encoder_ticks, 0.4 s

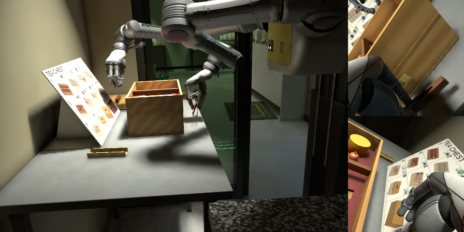R joints 59 55 -47 85 101 -64 -37, 724 -239 153, 3 9 -100, 34 93 9, 19, tips 16 33 134, 26 68 136, 7 68 135, -11 43 71. L joints 93 3 -103 121 54 -101 130, 402 -133 63, 3 26 -97, -99 11 0, 2, tips 16 -36 134, 17 -61 136, 7 -47 72, -11 -44 63. Torso joints 708. Base. Camera 489 986 372, 0 -95 -30, -100 1 -5
2720,2674,1518,3013,3198,1321,1626,19,16,33,134,26,68,136,7,68,135,-11,43,71,3104,2086,882,3424,2663,896,3528,2,16,-36,134,17,-61,136,7,-47,72,-11,-44,63,708,0,0,2048

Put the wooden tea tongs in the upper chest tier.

2721,2674,1518,3013,3199,1320,1626,19,15,32,135,26,68,136,7,68,135,-11,43,71,3246,2148,963,3497,2750,968,3438,0,17,-51,130,20,-47,131,7,-48,68,-11,-46,61,706,0,0,2048
